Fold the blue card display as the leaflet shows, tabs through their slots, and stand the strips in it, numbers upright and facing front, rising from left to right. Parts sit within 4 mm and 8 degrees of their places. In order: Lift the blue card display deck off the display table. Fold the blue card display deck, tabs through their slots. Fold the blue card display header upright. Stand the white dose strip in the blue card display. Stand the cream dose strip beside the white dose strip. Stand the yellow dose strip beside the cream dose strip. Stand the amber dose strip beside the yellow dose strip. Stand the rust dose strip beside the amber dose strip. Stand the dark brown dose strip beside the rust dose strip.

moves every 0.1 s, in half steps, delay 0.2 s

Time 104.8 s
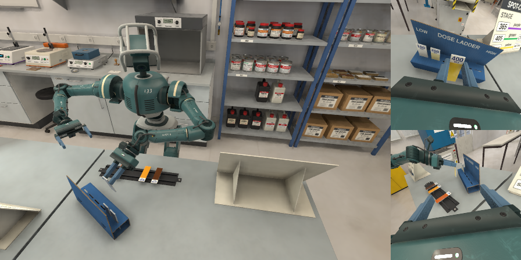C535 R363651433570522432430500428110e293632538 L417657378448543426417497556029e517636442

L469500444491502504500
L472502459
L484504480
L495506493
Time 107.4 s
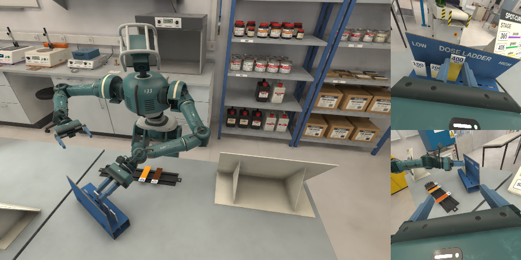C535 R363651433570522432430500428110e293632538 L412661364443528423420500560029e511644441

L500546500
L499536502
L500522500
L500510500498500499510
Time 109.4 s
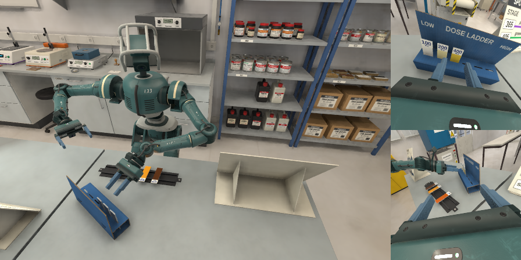C535 R363650433570522432430500428110e293632538 L421666375448541425417497556042e519641444

L518508530533490486500
L518506530533490486500
L518506530534492484500
L518506530534492484500
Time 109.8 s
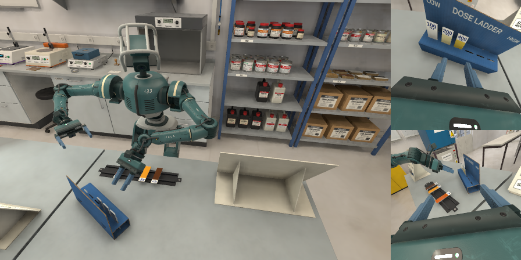C535 R363651433570522432430500428110e293632538 L425668382458564436413492549042e519633442

L518506530535490487500
L518504530535490487500
L518504530533492486500
L518504530533492486500
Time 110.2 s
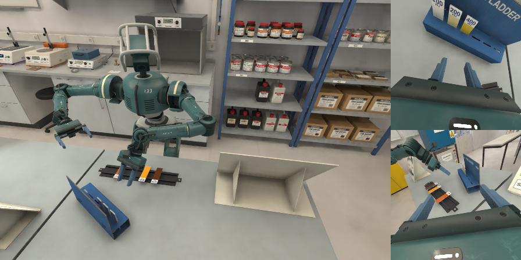C535 R363651433570522432430500428110e293632538 L429669388469582452409490541042e516628441

L519504531533490486500
L518504533534490484500
L518502533534492484500
L516500534533492486500
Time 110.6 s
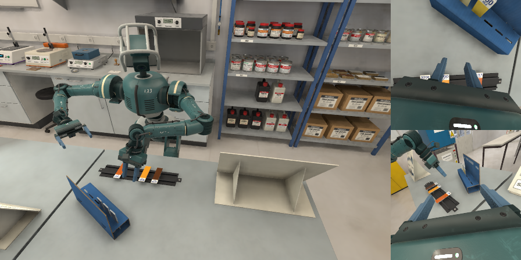C535 R363651433570522432430500428110e293632538 L432670395480594472406490532042e513626439

L518500533533490486500e479488493
L518502533533490486500
L518500533535492487500
L516500534535492487500
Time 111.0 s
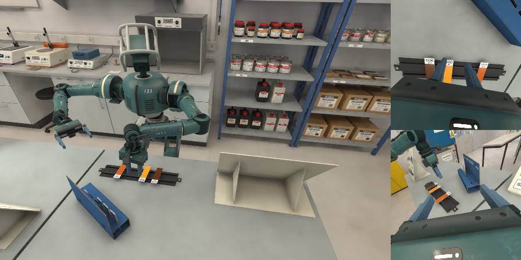C535 R363651433570522432430500428110e293632538 L436671403492600496403493523042e508624437

L515510531530492487500
L512524527526492487500
L509536516516496493500
L503542506506498497500
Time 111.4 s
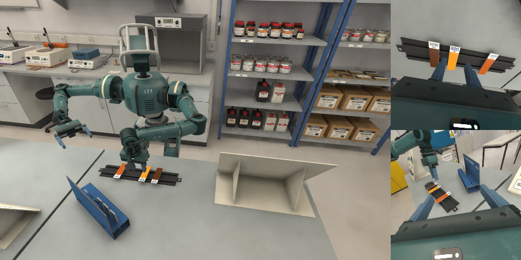C535 R363651433570522432430500428110e293633538 L440671410501598520401497516042e504624436

L502530501
L500514500
hold
hold
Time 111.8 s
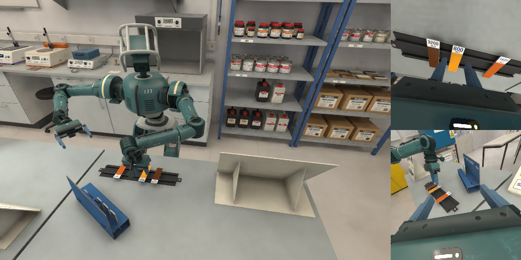C535 R363651433570522432430500428110e293633538 L441679412504596527401500514042e503628436

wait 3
L500510500
L500520500
L500526500
L498524499
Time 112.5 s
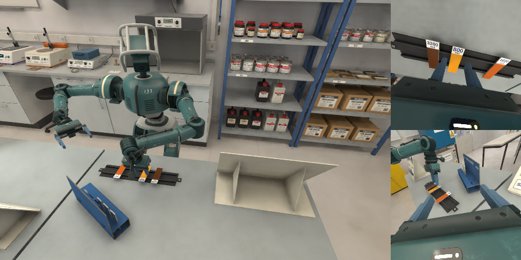C535 R363651433570522432430500428110e293633538 L441680412504596527401500514042e503629436

L498524499e497504501
L500524500e500502500
L500520500
L500512500
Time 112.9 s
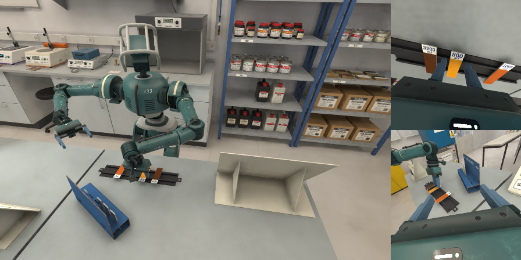C535 R363651433570522432430500428110e293632538 L441685412504596527401500514042e503631436

L500502500499500502500
hold
hold
L500502500502500501479
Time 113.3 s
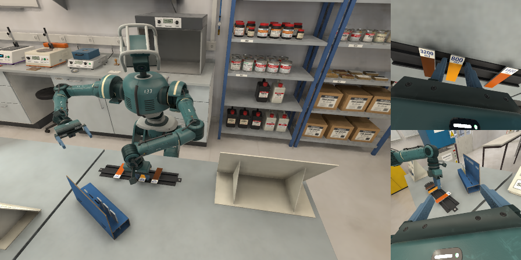C535 R363650433570522432430500428110e293632538 L441688412503596527401500514042e503631436

hold
L500502500500500500500
hold
hold
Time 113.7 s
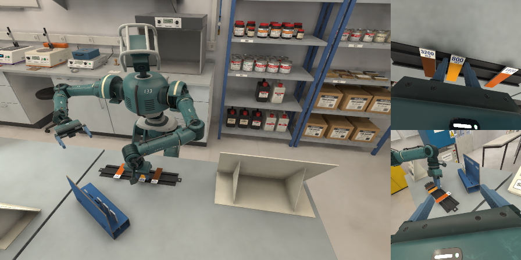C535 R363651433570522432430500428110e293632538 L441688412503596527401499514033e503632436

hold
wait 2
L498478499495502502500
L497456496488504505500
L494438490479506509500
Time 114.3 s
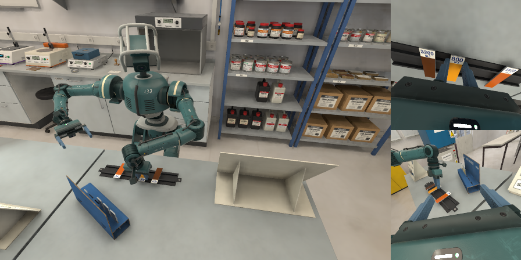C535 R363651433570522432430500428110e293632538 L441688412503596527401499514029e503632436

L490436485474506511500
L482450479470508513500
L476468473469510515500
L474478472467510514500
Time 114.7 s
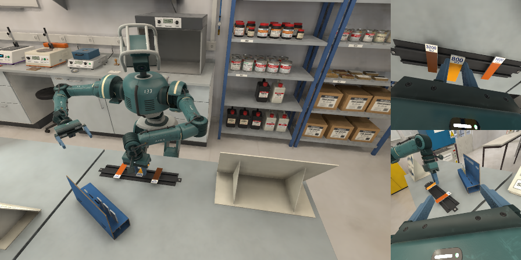C535 R363651433570522432430500428110e293632538 L439676410499599513402496518029e507626437

L474480472467508514500
L474478472467508514500e513490505
L474478472467508514500e515490506
L476478473467508514500
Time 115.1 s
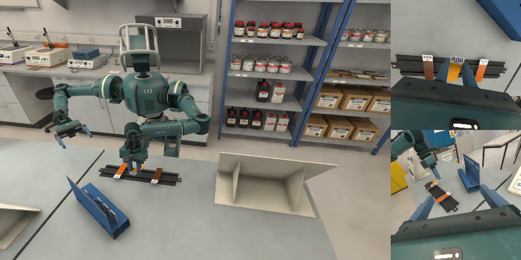C535 R363651433570522432430500428110e293632538 L434670404489599489404492526029e510624438

L476480473467510514500
L474478472467510514500
L475482475467508514500
L475482475467508514500
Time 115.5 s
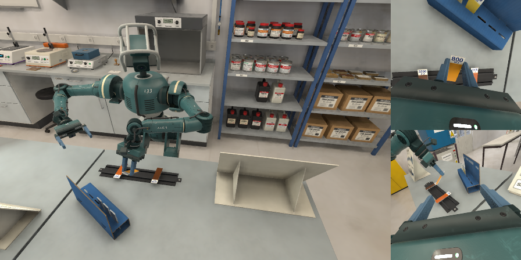C535 R363651433570522432430500428110e293632538 L429666398477592467407490535029e512623439

L475484475467510514500
L475486475467510514500
L475488475467508514500
L474488477467508514500
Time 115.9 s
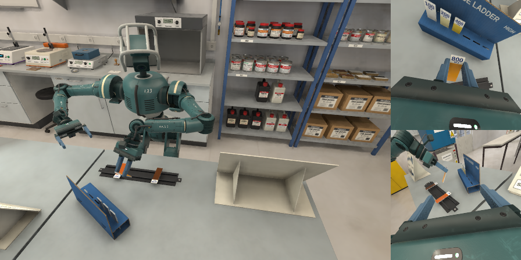C535 R363651433570522432430500428110e293632538 L423661392466578448411490544029e515625440

L474488477467508514500
L476488478466510516500
L476488478466510516500
L476488478467510514500
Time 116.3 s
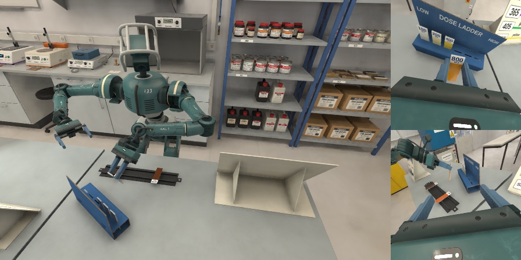C535 R363651433570522432430500428110e293632538 L418659387455559433414493551029e516630440

L472488476468508512500
L462494461474506511500
L453498444482506508500
L458502447491504504500
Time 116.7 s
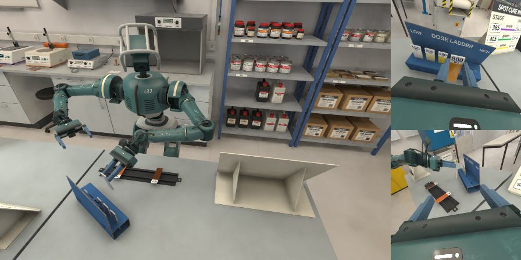C535 R363651433570522432430500428110e293632538 L412656382445537425419498558029e515637441

L469502460496500503500
L484504480
L495508493
hold
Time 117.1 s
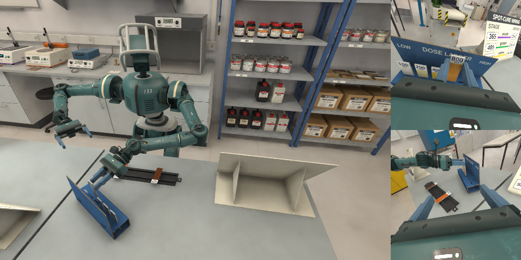C535 R363651433570522432430500428110e293632538 L404656371442528423420500560029e507640438

L500504500
hold
hold
hold
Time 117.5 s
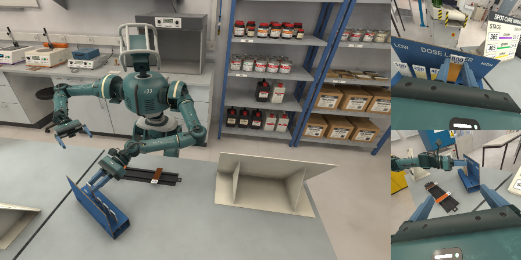C535 R363651433570522432430500428110e293632538 L403658370442528423420500560029e506641438

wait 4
L502504501
L503510499
hold
hold
hold
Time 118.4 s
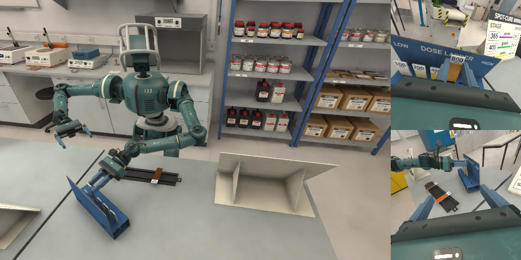C535 R363651433570522432430500428110e293632538 L403659371442528423420500560029e506642438

L499502502
hold
hold
hold
L500508500
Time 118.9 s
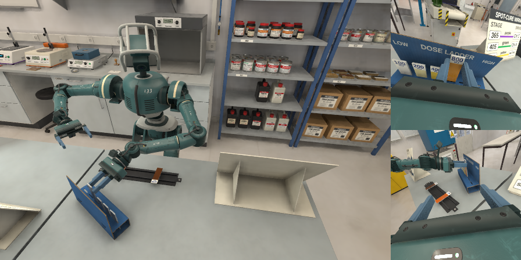C535 R363651433570522432430500428110e293632538 L403659371442528423420500560029e506642438

L500514500
hold
L500504500
hold
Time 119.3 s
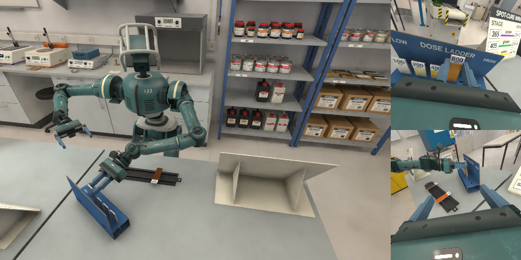C535 R363651433570522432430500428110e293632538 L403661371442528423420500560029e506643439

hold
L500520500
L500540500
L500544500
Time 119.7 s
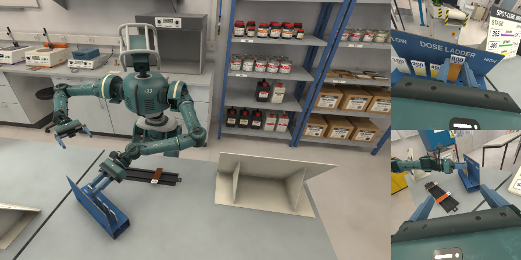C535 R363651433570522432430500428110e293632538 L403662371442528423420500560029e506644439

L500536500
L501524503
L502512501500500500510
L501504498500500500504
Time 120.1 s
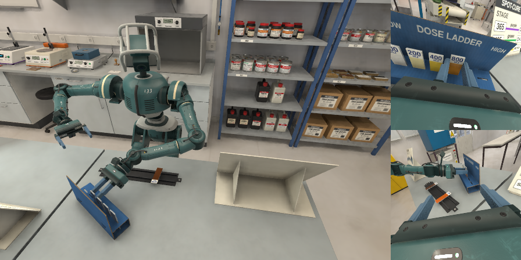C535 R363651433570522432430500428110e293632538 L403670371442528423420500560029e505649440

L501502498
hold
hold
hold
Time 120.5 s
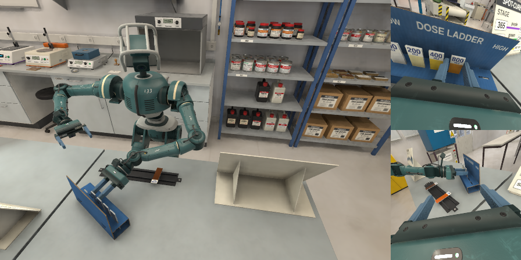C535 R363651433570522432430500428110e293632538 L404671371442528423420500560033e505650440

L512494516501500498500
L524488531504498497509
L532476545512496495500
L534472551521494491500
L523482545527494488500
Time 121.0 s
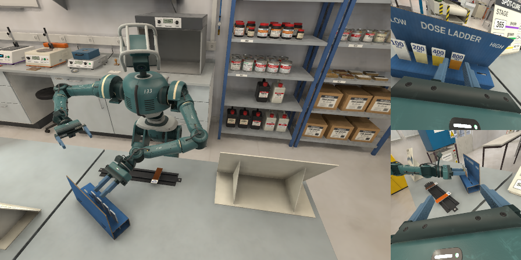C535 R363651433570522432430500428110e293632538 L407670375444530423419500559040e508649441

L510500535533492486500
L501506528535490487500
L496508528536490485500
L499508527534492484500
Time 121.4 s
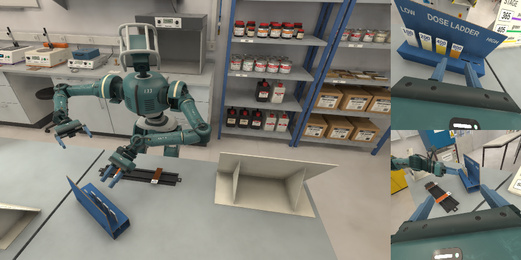C535 R363651433570522432430500428110e293632538 L411667384451550429416495554042e512639440

L499506527533492486500
L499506527533490486500
L498506529534492484500
L497504530533492486500
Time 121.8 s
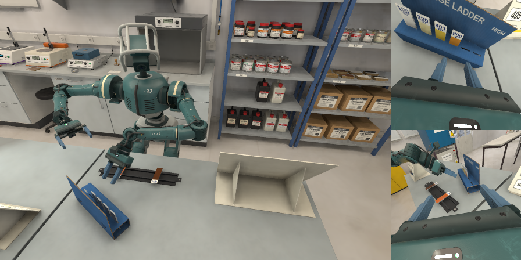C535 R363651433570522432430500428110e293632538 L411668390462571441412491546042e506633437

L499504531533490486500
L500504530533490486500e468480492
L500504530535492487500
L499504531533492486500
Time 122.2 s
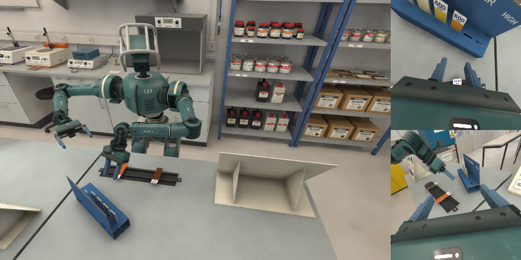C535 R363651433570522432430500428110e293632538 L410670397473587459408490538042e499629435

L499504531533490486500
L497502530534490484500
L497500530533492486500
L499500531533492486500
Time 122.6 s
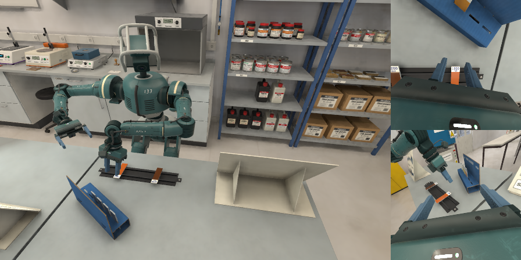C535 R363651433570522432430500428110e293632538 L410670403485597481405491529042e492626433

L499502531533490486500
L498500533533490486500
L499500531533492486500
L498510529530492487500
